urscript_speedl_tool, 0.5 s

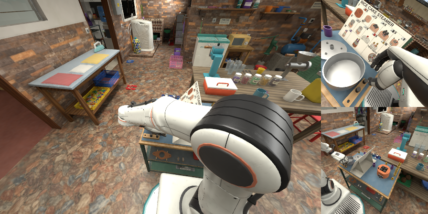R -6 607 397, 4 99 14, 98 -7 19, 38, tips 22 36 177, 34 96 178, 9 96 178, -14 57 94, -30 55 85. Base. Camera 730, 0 70 71, 100 0 0

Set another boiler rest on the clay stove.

speedl(in_tool([-0.008, -0.038, 0.035, 0.02, 0.01, -0.11]), a=5)
rq_move(183)
set_thumb([0.000, 0.000, 0.000])
set_index([0.000, 0.000, 0.000])
set_middle([0.000, 0.000, 0.000])
set_ring([0.000, 0.000, 0.000])
set_little([0.000, 0.000, 0.000])
set_base([0.000, 0.000, 0.000])
